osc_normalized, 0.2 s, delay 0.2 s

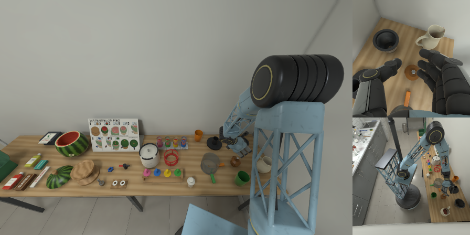R 658 -22 195, 39 -55 -73, -79 -61 4, 38, tips 0 -36 176, 30 27 178, 0 26 178, -30 27 178. Base. Head 22 41. Camera 18 235 932, 70 28 -66, 37 -93 0

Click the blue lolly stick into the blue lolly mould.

[-0.041, 0.207, 0.008, 0.030, 0.049, 0.359, 0.61, 0.000, 0.032, 0.001, 0.000, -0.014, 0.000, 0.000, 0.000, 0.000, 0.000, 0.000, 0.000, 0.000, 0.000, 0.000, 0.000, 0.000]
